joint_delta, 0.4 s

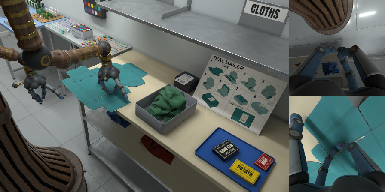R joints -23 1 12 79 -10 -80 -76, 524 -199 881, 2 -17 -99, 1 99 -17, 195, tips 0 -132 168, 13 -2 178, -6 143 158, -15 -1 179. L joints -16 -32 -7 94 -1 -57 -32, 213 129 808, 5 -7 -100, -57 82 -9, 135, tips 0 15 179, 15 0 179, 0 -140 161, -15 0 179. Torso joints 744. Base. Camera -185 -1101 1733, 59 53 -61, 69 -72 4

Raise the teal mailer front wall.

R495506494479479496509500t500501500i503503501m507495502r500502500 L500499500502500499500501t500500500i500500499m500500500r500500499 B500500500
